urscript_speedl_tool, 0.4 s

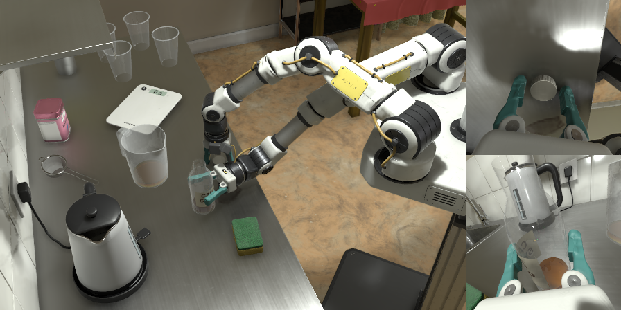R -122 1037 955, -84 0 -54, -54 0 84, 72. L -80 1090 1122, 0 100 0, 99 0 -12, 52. Camera 2018, -2 69 72, 100 4 0

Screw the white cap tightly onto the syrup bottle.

speedl(in_tool([0.000, 0.000, 0.000, 0.00, 0.00, 0.00]), a=5) # right
rq_move(74) # right
speedl(in_tool([-0.001, -0.001, 0.000, 0.00, 0.00, 0.00]), a=5) # left
rq_move(163) # left
